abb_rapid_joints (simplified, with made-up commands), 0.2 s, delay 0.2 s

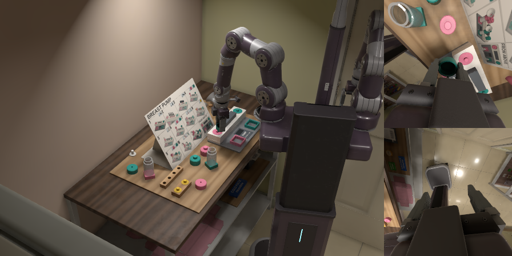R joints 3 3 19 137 0 21 -3, 283 -200 1141, 0 0 -100, 0 -100 0, 94. L joints 55 11 60 100 4 9 57, 213 408 1003, 2 0 -100, 90 43 1, 43. Torso joints 887. Base. Camera -1540 251 2250, 80 14 -58, 17 -99 0
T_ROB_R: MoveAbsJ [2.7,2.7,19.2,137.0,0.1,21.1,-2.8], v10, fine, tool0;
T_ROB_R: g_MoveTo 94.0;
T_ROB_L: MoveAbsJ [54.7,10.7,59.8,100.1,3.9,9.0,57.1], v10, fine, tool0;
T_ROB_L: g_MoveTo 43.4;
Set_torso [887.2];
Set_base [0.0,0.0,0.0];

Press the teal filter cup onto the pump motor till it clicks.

T_ROB_R: MoveAbsJ [2.9,2.6,19.2,137.2,0.2,21.1,-3.1], v150, fine, tool0;
T_ROB_L: MoveAbsJ [54.3,10.7,59.5,100.9,0.5,8.6,60.7], v500, fine, tool0;
T_ROB_L: g_MoveTo 33.5;
Set_base [80.9,11.9,-11.7];
